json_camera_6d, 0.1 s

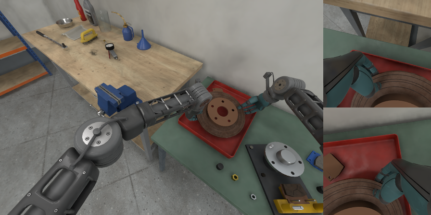R 419 1 706, -74 37 56, 66 24 71, 7, tips 15 44 121, 23 66 125, 6 65 127, -13 70 123. L 199 25 688, 70 21 68, 70 -39 -60, 7, tips 14 -42 121, 20 -64 126, 4 -64 126, -13 -68 123. Base. Camera 623, 0 -61 -79
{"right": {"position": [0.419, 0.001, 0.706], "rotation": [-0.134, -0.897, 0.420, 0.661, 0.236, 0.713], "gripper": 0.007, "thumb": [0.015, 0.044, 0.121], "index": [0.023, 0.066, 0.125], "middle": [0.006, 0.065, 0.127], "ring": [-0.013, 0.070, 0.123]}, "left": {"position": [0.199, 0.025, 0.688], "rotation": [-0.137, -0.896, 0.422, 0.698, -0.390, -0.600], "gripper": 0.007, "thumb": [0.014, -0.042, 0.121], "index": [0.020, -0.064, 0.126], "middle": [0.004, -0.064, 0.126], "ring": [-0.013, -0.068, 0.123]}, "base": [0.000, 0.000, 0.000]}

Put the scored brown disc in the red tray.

{"right": {"position": [0.421, -0.004, 0.705], "rotation": [-0.137, -0.895, 0.424, 0.680, 0.226, 0.697], "gripper": 0.000, "thumb": [0.022, 0.079, 0.098], "index": [0.020, 0.035, 0.112], "middle": [0.005, 0.047, 0.118], "ring": [-0.012, 0.059, 0.120]}, "left": {"position": [0.200, 0.020, 0.687], "rotation": [-0.137, -0.894, 0.426, 0.713, -0.388, -0.584], "gripper": 0.000, "thumb": [0.022, -0.077, 0.098], "index": [0.020, -0.034, 0.111], "middle": [0.005, -0.047, 0.118], "ring": [-0.012, -0.057, 0.119]}, "base": [0.000, 0.000, 0.000]}
